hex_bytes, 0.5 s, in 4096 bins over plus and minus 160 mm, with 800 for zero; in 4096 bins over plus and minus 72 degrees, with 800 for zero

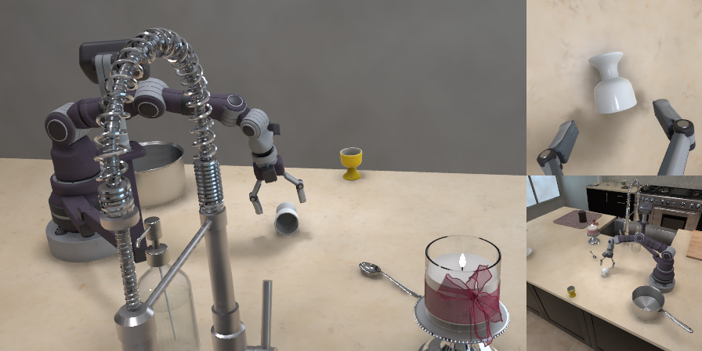R -19 601 1224, 17 96 22, 98 -19 3, 74. Camera 671, -4 40 91, 100 9 0

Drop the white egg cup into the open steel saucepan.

7FF8089BC800803805A11
